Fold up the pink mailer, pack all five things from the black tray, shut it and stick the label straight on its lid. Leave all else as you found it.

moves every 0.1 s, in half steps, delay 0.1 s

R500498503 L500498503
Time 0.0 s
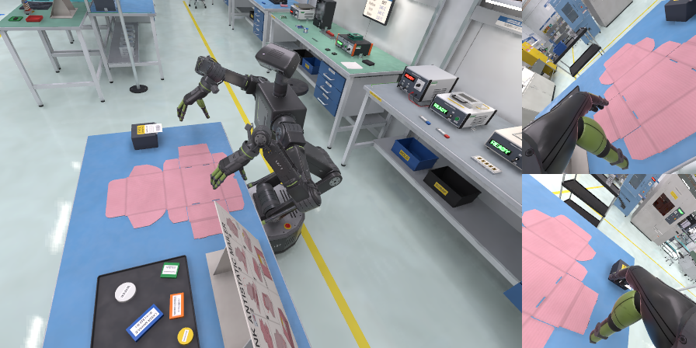C542 R439665518500600499404500473096t515488623i521606624m504606625r487607622l472604602e441638596 L485679435501600500597499526096t515512623i521394624m504394625r487393622l472396602e558684421

R500496503 L500494503
R501488501e500490497 L501488501e500492500
R501478501e500478497 L501476501e499482501
R501468501e499466499 L500466503e499472501
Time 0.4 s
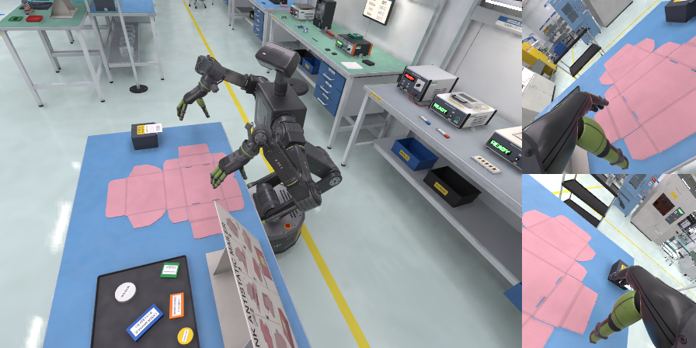C542 R439662518500600500404500473096t515488623i521606624m504606625r487607622l472604602e441636596 L485677435501600500597499526096t515512623i521394624m504394625r487393622l472396602e558681421

R500460503e500460500 L500458503e499462501
R500450503e501456499 L500452503e501454499
R500446503e503454497 L500446503e503448497
R501452501e503456497 L501450501e501454499
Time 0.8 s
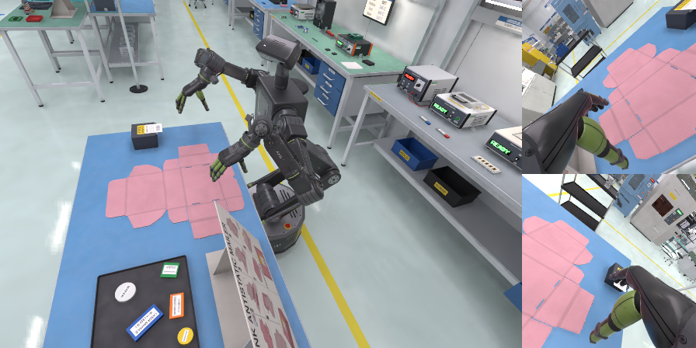C542 R439652518500600500404500473096t515488623i521606624m504606625r487607622l472604602e442626596 L485666435501600500597499526096t515512623i521394624m504394625r487393622l472396602e558671421

R501460501e500462497 L501460501e499466501
R500458503e500460497 L500458503e499462501
R500454503e501456499 L500454503e500458500
R501458504e501458499 L500456503e500462500
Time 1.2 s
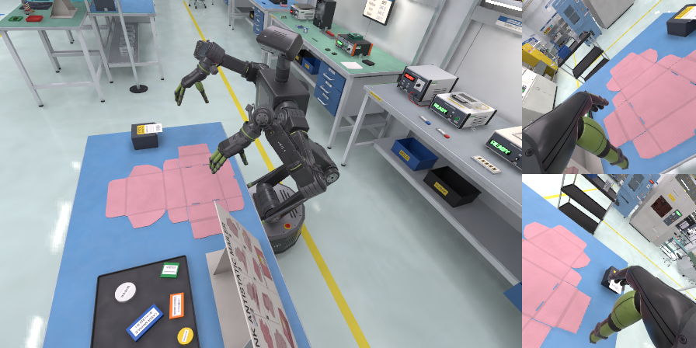C542 R439643518500600500404500473096t515488623i521606624m504606625r487607622l472604602e442617596 L485657435501600500597499526096t515512623i521394624m504394625r487393622l472396602e558661421

R503462503e499462499 L500460503e499466501
R501458501e500458497 L501458501e499464501
R501454501e500456497 L501456501e500460500
R500456503e501458499 L501456504e500460500
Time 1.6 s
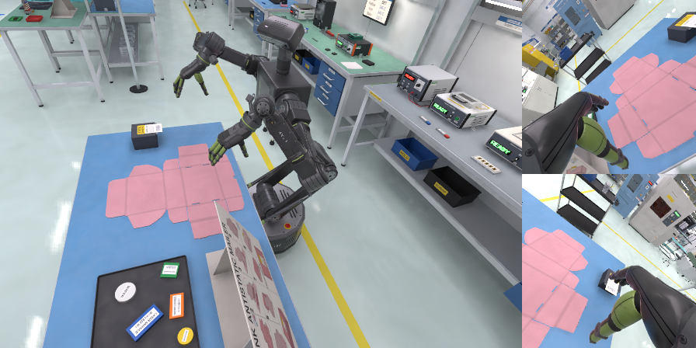C542 R439635518500600500404500473096t515488623i521606624m504606625r487607622l472604602e442611596 L485650435501600500597499526096t515512623i521394624m504394625r487393622l472396602e558655421

R500458503e501460499 L501456504e500462500
R501462504e499462499 L503460503e499466501
R503458503e499460499 L501458501e499464501
R503454503e500456497 L500454503e500458500
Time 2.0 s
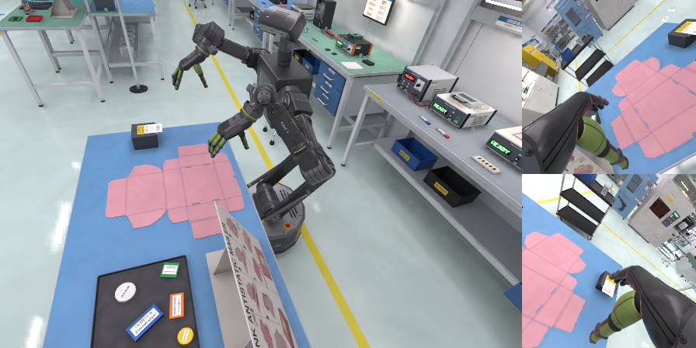C542 R439625518500600500404500473096t515488623i521606624m504606625r487607622l472604602e442600596 L485640435501600500597499526096t515512623i521394624m504394625r487393622l472396602e558644421

R501456501e500456497 L500454503e500458500
R503456503e500456497 L503454503e500460500
R501456504e501458499 L503456503e500462500
R501460504e501462499 L501462504e500466500
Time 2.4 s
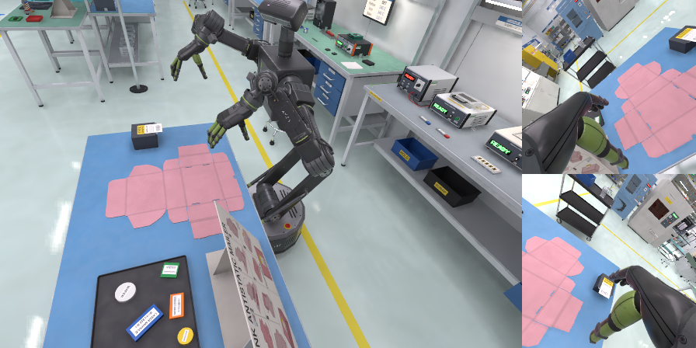C542 R439616518500600500404500473096t515488623i521606624m504606625r487607622l472604602e442590596 L485630435501600500597499526096t515512623i521394624m504394625r487393622l472396602e558634421

R501466504e499466499 L501464504e499470501
R503472503e496468499 L501470501e497478503
R501482501e499478499 L501480501e499488504
R501492501
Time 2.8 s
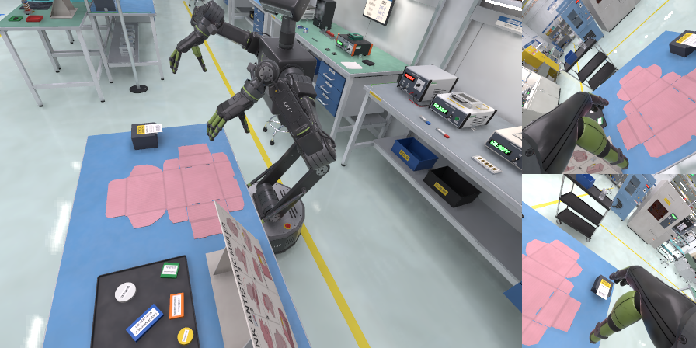C542 R439610518500600499404500473096t515488623i521606624m504606625r487607622l472604602e441584596 L485624435501600500597499526096t515512623i521394624m504394625r487393622l472396602e557629421

hold
hold
hold
hold
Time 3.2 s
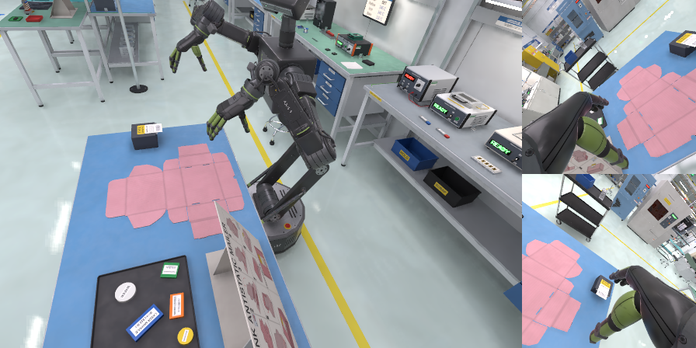C542 R439610518500600500404500473096t515488623i521606624m504606625r487607622l472604602e441584596 L485624435501600500597499526096t515512623i521394624m504394625r487393622l472396602e558629421

B500500502
B498503511
B496508527
B493512544
B491515557
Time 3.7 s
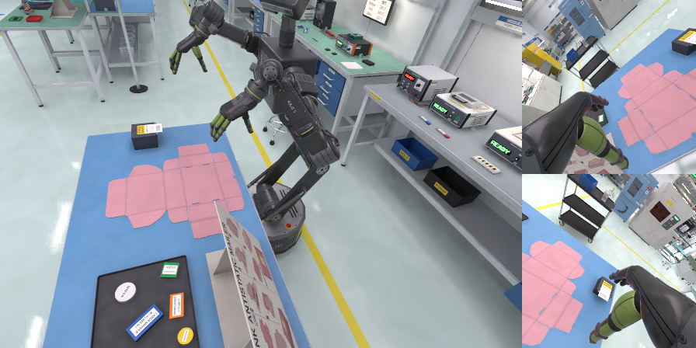C542 R442610511500600499405500468096t515488623i521606624m504606625r487607622l472604602e441583586 L493624431501600500595499531096t515512623i521394624m504394625r487393622l472396602e570629421

B489517563
B489517563
B491516556
B493512543
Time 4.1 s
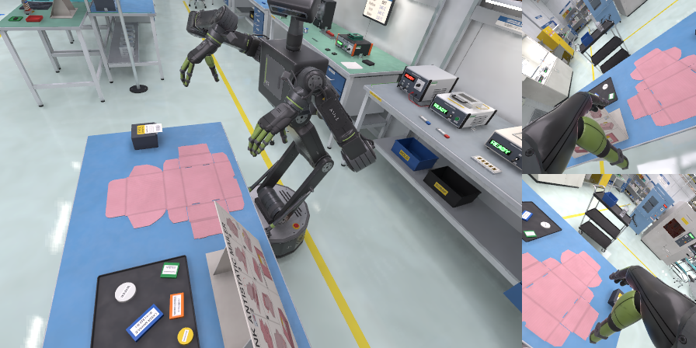C542 R460610487500600500413500451096t515488623i521606624m504606625r487607622l472604602e443583562 L524625418500600501588499548096t515512623i521394624m504394625r487393622l472396602e600629423

B496507527
hold
hold
hold
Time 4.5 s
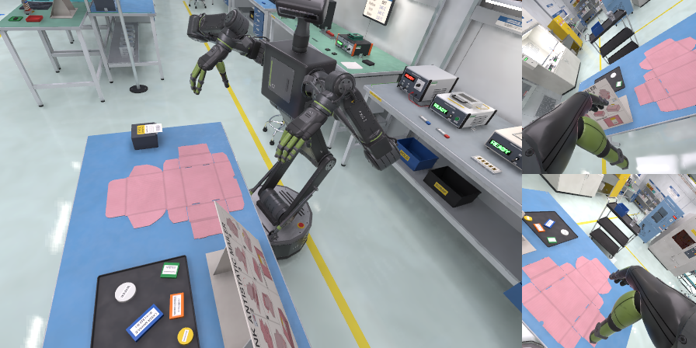C542 R466610481500600500416500445096t515488623i521606624m504606625r487607622l472604602e444584557 L535624416500600500584500554096t515512623i521394624m504394625r487393622l472396602e608628425

hold
hold
hold
R502498504
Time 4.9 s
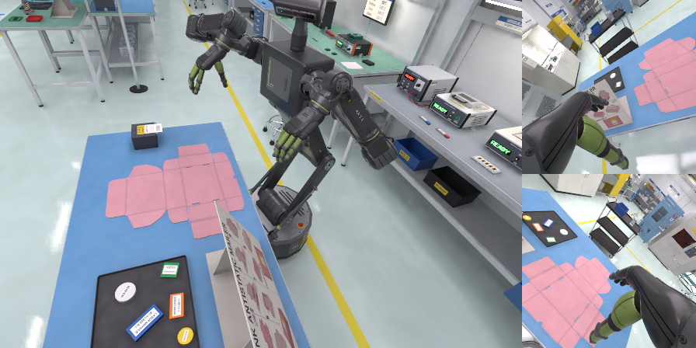C542 R465610481500600500416500445096t515488623i521606624m504606625r487607622l472604602e444583556 L534624415501600500584499554096t515512623i521394624m504394625r487393622l472396602e607629425

hold
hold
hold
E496503
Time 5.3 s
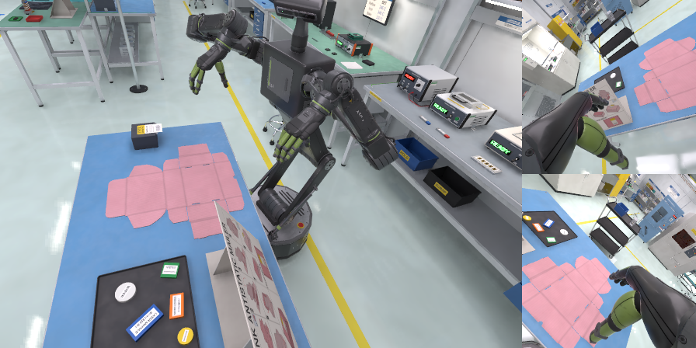C542 R465610481500600499416500445096t515488623i521606624m504606625r487607622l472604602e444584556 L534624416501600500584499554096t515512623i521394624m504394625r487393622l472396602e607629425

E476515
E447534
E419552
E407560
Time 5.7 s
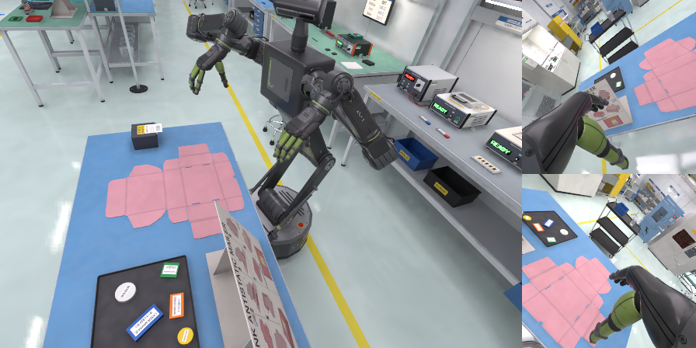C542 R465610481500600500416500445096t515488623i521606624m504606625r487607622l472604602e444584556 L534624415501600500584499554096t515512623i521394624m504394625r487393622l472396602e607629425

E417554
E446535
hold
hold
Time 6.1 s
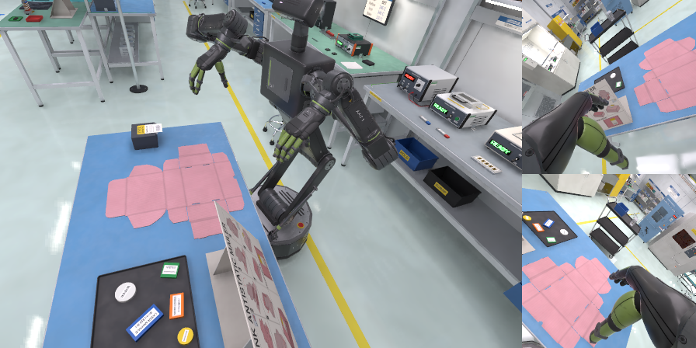C542 R465610481500600500416500445096t515488623i521606624m504606625r487607622l472604602e444584556 L534624416501600500584499554096t515512623i521394624m504394625r487393622l472396602e607629425

hold
hold
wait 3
L500500503500502500500
L498504503501506498500
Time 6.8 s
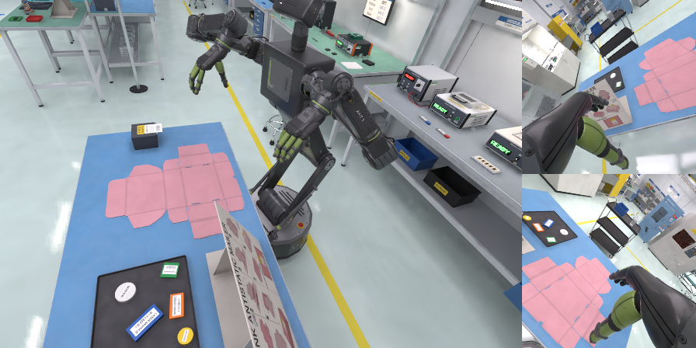C542 R465610481500600500416500445096t515488623i521606624m504606625r487607622l472604602e444584556 L534624415501600500584499554096t515512623i521394624m504394625r487393622l472396602e607629425

L493510503502512497500
L489518502505518494500e490508497
L484524501507524493500e484514496
L480530503507530493500e485516497
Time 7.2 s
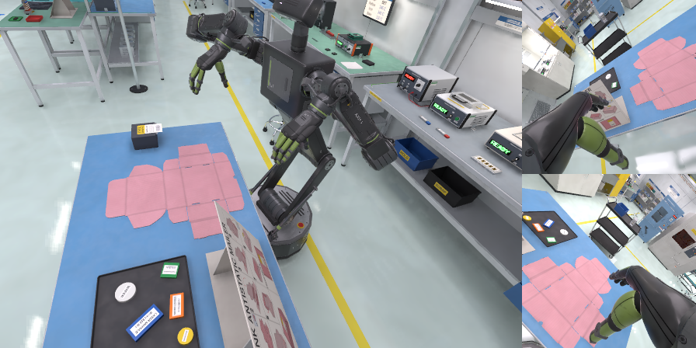C542 R465610481500600500416500445096t515488623i521606624m504606625r487607622l472604602e444584556 L532628415504600503590495544096t515512623i521394624m504394625r487393622l472396602e606631424

L475536504507536493500e485516497
L471542506507542493500e476518495
L468546507508546496500e472522495
L464550509510548497500e472522495
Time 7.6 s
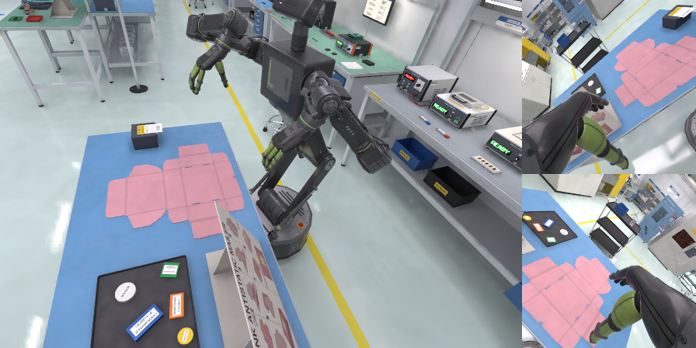C542 R465610481500600500416500445096t515488623i521606624m504606625r487607622l472604602e444584556 L527637416511599507598488516096t515512623i521394624m504394625r487393622l472396602e601634423

L460554511510552500500e467518494
L456556513508554503500e467514494
L454560516508554506500e465516494
L452560519510554507500e460516494
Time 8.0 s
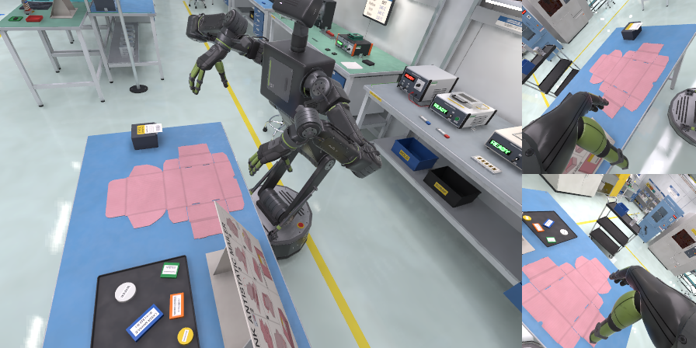C542 R465610481500600500416500445096t515488623i521606624m504606625r487607622l472604602e444583556 L519648418515598509597487481096t515512623i521394624m504394625r487393622l472396602e596637422

L452562522509554509500e457514494
L455560522506552512500e460508494
L455560522505550513500e460504494
L458558521502546514500e460502494
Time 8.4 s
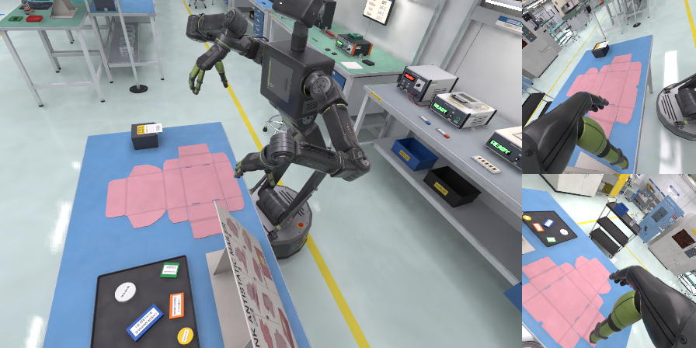C542 R465610481500600500416500445096t515488623i521606624m504606625r487607622l472604602e444584556 L507663422512599510579497439096t515512623i521394624m504394625r487393622l472396602e584640420

L460556521502544514500e459500495
L464552519502540514500e462496495
L468548517501536513500e464496496
L472542515499530512500e467500498
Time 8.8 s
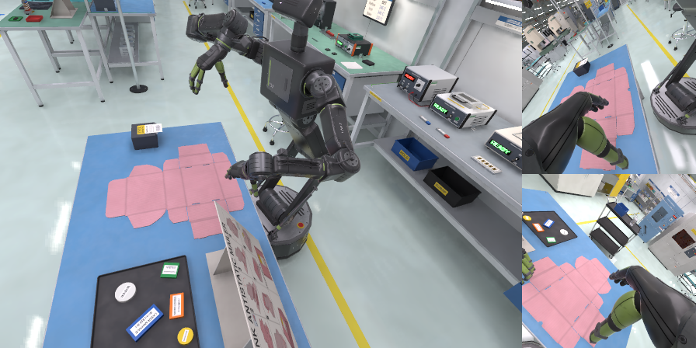C542 R465610481500600500416500445096t515488623i521606624m504606625r487607622l472604602e444583556 L499676426506599510555505417096t515512623i521394624m504394625r487393622l472396602e576639419

L477536511499526512500e472496497
L483532510499522512500e475494497
L487526508499518509500e480494498
L489518505498514506500e481496499
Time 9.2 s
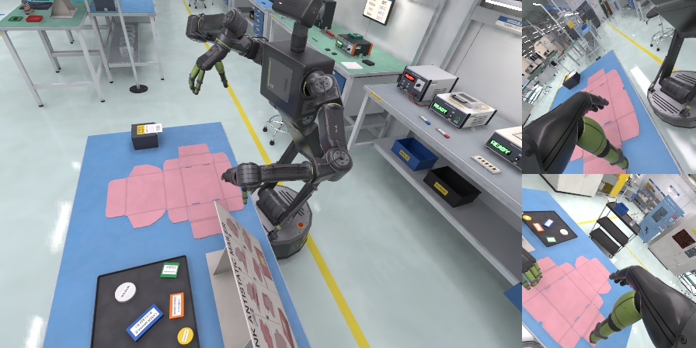C542 R465610481500600500416500445096t515488623i521606624m504606625r487607622l472604602e444583556 L494684428500600509538509408096t515512623i521394624m504394625r487393622l472396602e571638419

L493512503496510505500e486498499
L498508503498506503500e488498499
hold
hold
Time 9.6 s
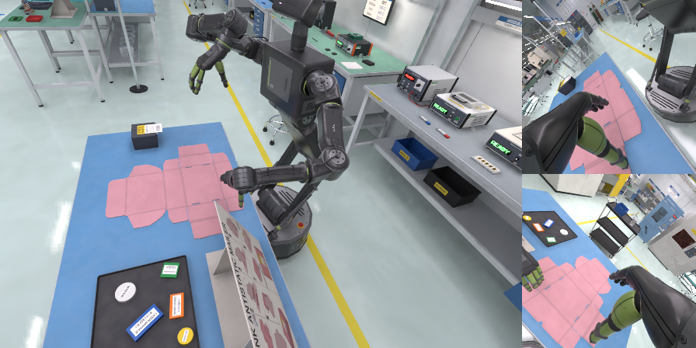C542 R465610481500600500416500445096t515488623i521606624m504606625r487607622l472604602e444583556 L492687428497600508531509405096t515512623i521394624m504394625r487393622l472396602e569638418

L500496503500500500500
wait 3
L501496506
hold
L502496504
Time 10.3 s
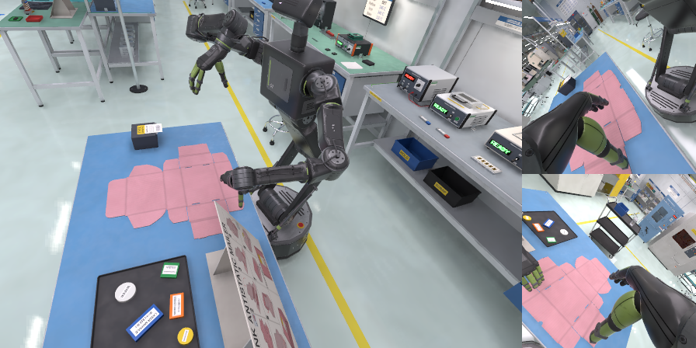C542 R465610481500600500416500445096t515488623i521606624m504606625r487607622l472604602e444583556 L492687429497600508531509405096t515512623i521394624m504394625r487393622l472396602e569638418

hold
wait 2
R502500504
R506504502499500494500
R513510502498498489500e496508502
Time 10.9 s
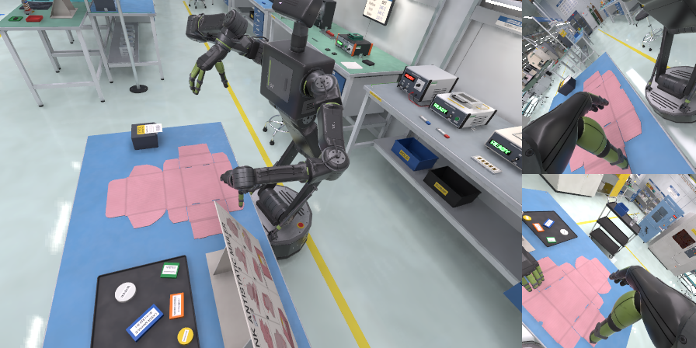C542 R466611481502600499416501445096t515488623i521606624m504606625r487607622l472604602e444584556 L492687429497600508531509405096t515512623i521394624m504394625r487393622l472396602e569638418

R520516502498496482500e494510505
R529522501499496474500e493512507
R536526501497496466500e490520507
R545530503496496460500e487524511
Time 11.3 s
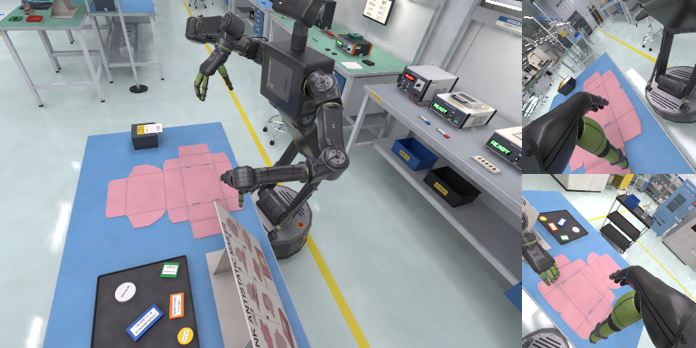C542 R472616480520598498420516443096t515488623i521606624m504606625r487607622l472604602e442587557 L492687429497600508531509405096t515512623i521394624m504394625r487393622l472396602e569638418

R555528505495498452500e487524515
R564524507496500443500e486530517
R570516509498502437500e486532517
R576504510499506430500e484538518 L500496503
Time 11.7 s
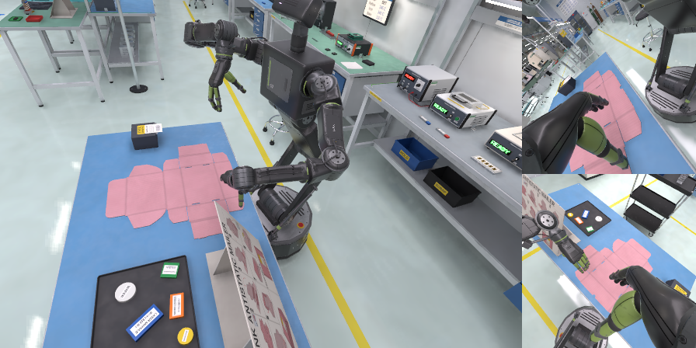C542 R487621481557582497432545442096t515488623i521606624m504606625r487607622l472604602e439593561 L492687429497600508531509405096t515512623i521394624m504394625r487393622l472396602e569638418

R578490512502510422500e484540523
R572476513504514416500e485544524
R566460511508520410500e486548527
R551444507512524405500e487546532
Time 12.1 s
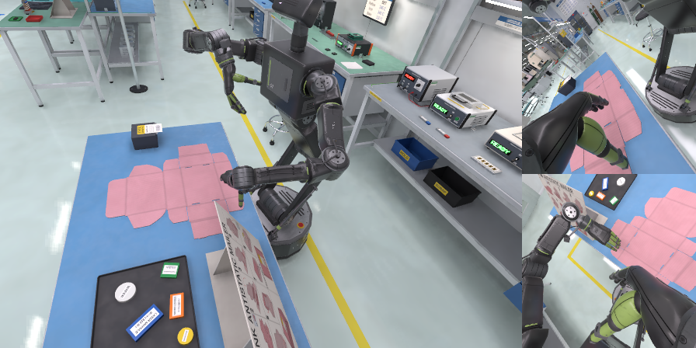C542 R505614482594533490466579449096t515488623i521606624m504606625r487607622l472604602e436602567 L492687429497600508531509405096t515512623i521394624m504394625r487393622l472396602e569638418

R532434501517528401500e488550533
R507426493522532398500e490550535 Le497500500
R482426487529536395500e492550539
R452432481534538394500e494550543
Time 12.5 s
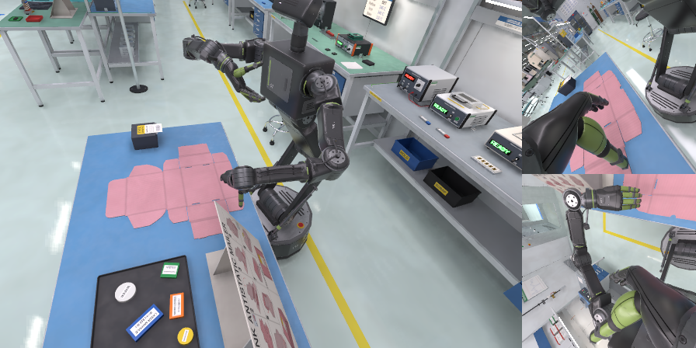C542 R507597479587464466524591465096t515488623i521606624m504606625r487607622l472604602e434611574 L492687429497600508531509405096t515512623i521394624m504394625r487393622l472396602e569638418

R425448473540540393500e498554540
R403470470544540394500e501550540
R389500469547540393500e504548540
R377532473553542393500e506548543
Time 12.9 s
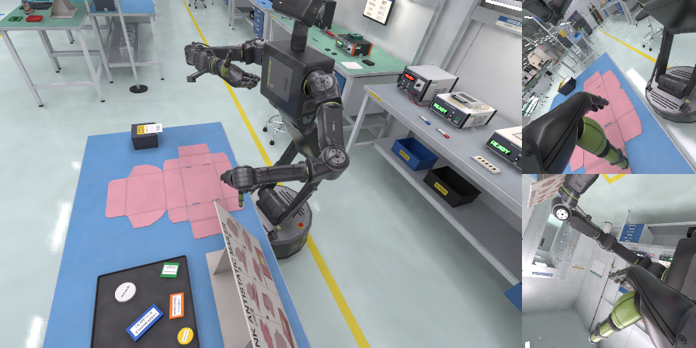C542 R485589471527434430578558475096t515488623i521606624m504606625r487607622l472604602e433621583 L492687429497600508531509405096t515512623i521394624m504394625r487393622l472396602e569638418

R374562481556540395500e508546543
R383592492558538399500
R396618504560538403500
R416636518559536407500e512532541
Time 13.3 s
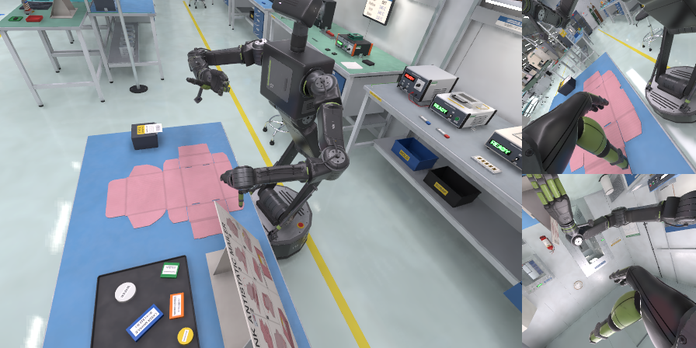C542 R456610467463476410592502462096t515488623i521606624m504606625r487607622l472604602e435630593 L492687429497600508531509405096t515512623i521394624m504394625r487393622l472396602e569638418

R437646533560532413500e514528539
R459652547561530416500
R482648559559528422500
R503640568557526428500e513516534
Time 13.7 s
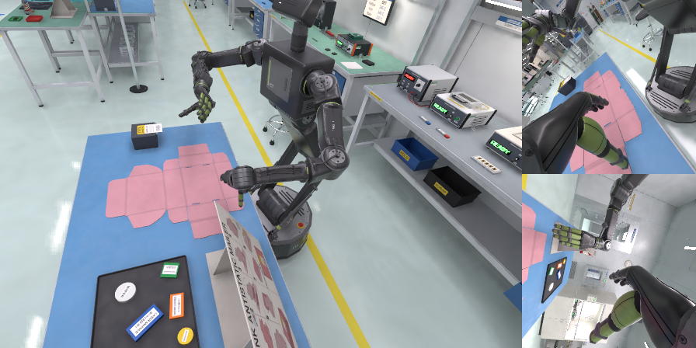C542 R446646477450545426570471435096t515488623i521606624m504606625r487607622l472604602e438635602 L492687429497600508531509405096t515512623i521394624m504394625r487393622l472396602e569637418

R516624573555522434500e512516531
R530610578553520440500e512512528
R537590576547516448500e511508525
R541576574544514453500e511508523
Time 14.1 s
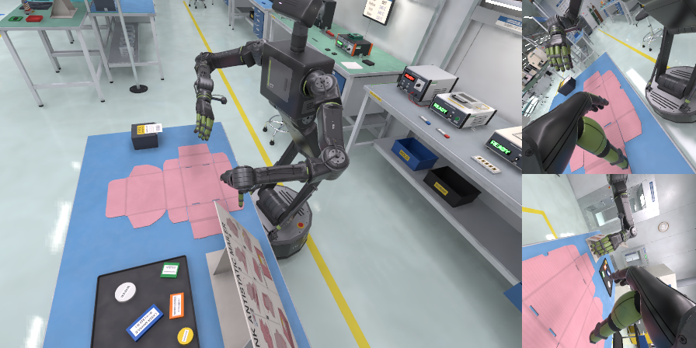C542 R452673494472587459545474415096t515488623i521606624m504606625r487607622l472604602e441638609 L492687429497600508531509405096t515512623i521394624m504394625r487393622l472396602e569637418

R541562569539512459500e509506519
R539548562535510466500e507504517
R534534552528506471500e506504512
R528524540522504479500
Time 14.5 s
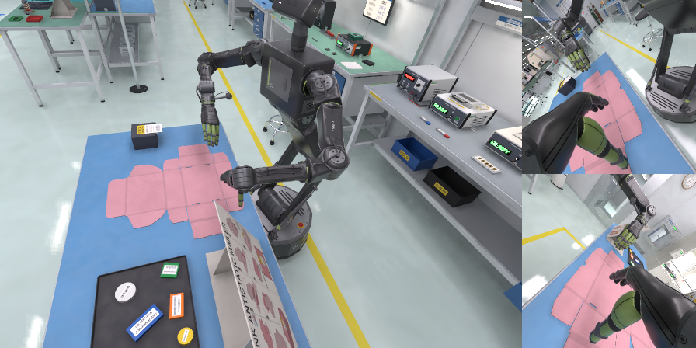C542 R461685509496599484533486407096t515488623i521606624m504606625r487607622l472604602e443639613 L492687429497600508531509405096t515512623i521394624m504394625r487393622l472396602e569638418

R521514530515504486500
R513506517509502491500
R505502506
hold
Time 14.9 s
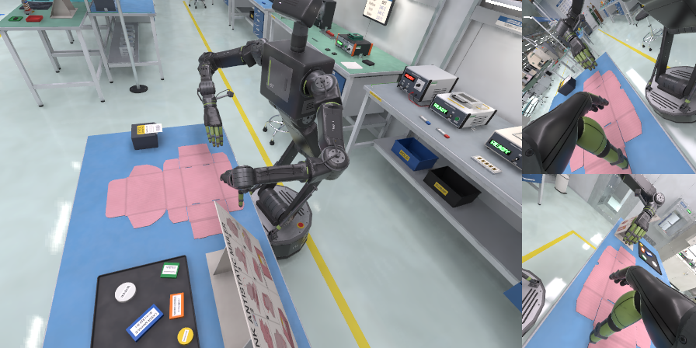C542 R464687513503600492531491405096t515488623i521606624m504606625r487607622l472604602e444640614 L492687429497600508531509405096t515512623i521394624m504394625r487393622l472396602e569638418

R502498501
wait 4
R502496504
hold
hold
R502498501
hold
hold
Li498500500m500512501r500507501l500501501
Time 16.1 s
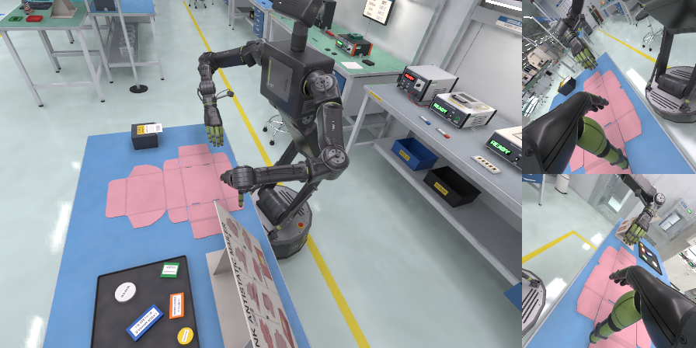C542 R464687513503600492531491405096t515488623i521606624m504606625r487607622l472604602e444639614 L492687429497600508531509405096t515512623i521394624m504394625r487393622l472396602e569638418

Li496500500m500543488r500533498l502518507
Li495500500m502559464r502561474l505549500
Lm502544454r502555453l507563474
Li498500500m502520465r504531452l505544454
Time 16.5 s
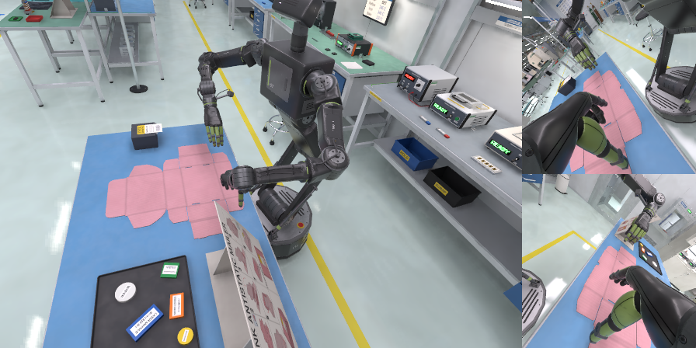C542 R464687513503600492531491405096t515488623i521606624m504606625r487607622l472604602e444639614 L492687429497600508531509405073t515512623i516395624m505452593r488453598l475445602e569638418

Lr502506471
Lm500502493r500501491l501501482
Lr500500494l501499493
Rm500499500 Lm500500497
